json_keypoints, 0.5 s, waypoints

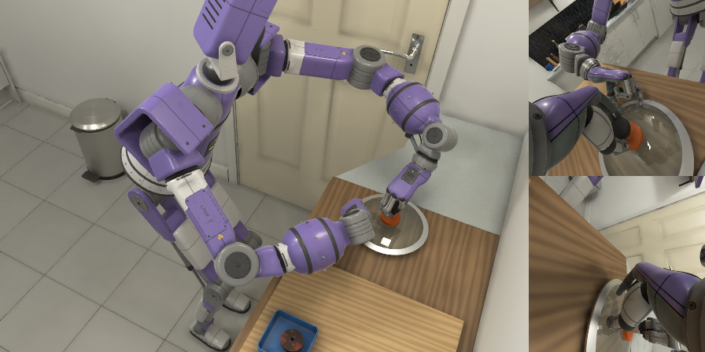R 482 59 31, 40 45 -80, -75 66 0, 27, tips 12 18 124, 14 77 125, 7 44 66, -10 42 59. L 537 115 86, 0 1 -100, 34 94 1, 43, tips 15 -17 125, 24 -75 126, 7 -75 126, -10 -43 56. Base. Camera 637 -804 1098, -33 61 -72, 88 47 0
{"right": {"points": [434.0, 4.8, 127.4, 499.1, 43.6, 31.4, 464.0, 74.3, 31.4], "thumb": [12.1, 18.5, 124.0], "index": [13.8, 76.5, 124.7], "middle": [6.5, 43.7, 65.8], "ring": [-9.8, 42.0, 58.7]}, "left": {"points": [536.7, 114.3, 206.2, 547.8, 144.8, 86.4, 526.1, 85.5, 86.0], "thumb": [15.1, -16.6, 124.6], "index": [23.6, -75.0, 125.8], "middle": [6.6, -74.5, 126.1], "ring": [-10.0, -42.9, 55.9]}, "base": [0.0, 0.0, 0.000]}

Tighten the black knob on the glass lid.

{"right": {"points": [437.4, 7.8, 116.7, 496.5, 50.3, 20.0, 472.5, 71.4, 19.9], "thumb": [15.2, 21.1, 123.8], "index": [15.7, 72.1, 124.5], "middle": [6.5, 43.6, 69.6], "ring": [-9.8, 41.0, 61.7]}, "left": {"points": [537.8, 116.5, 205.8, 518.8, 146.1, 86.0, 555.1, 87.7, 85.6], "thumb": [15.1, -14.6, 124.6], "index": [23.6, -78.3, 125.7], "middle": [6.6, -79.0, 125.1], "ring": [-9.9, -41.0, 65.0]}, "base": [0.0, 0.1, 0.000]}
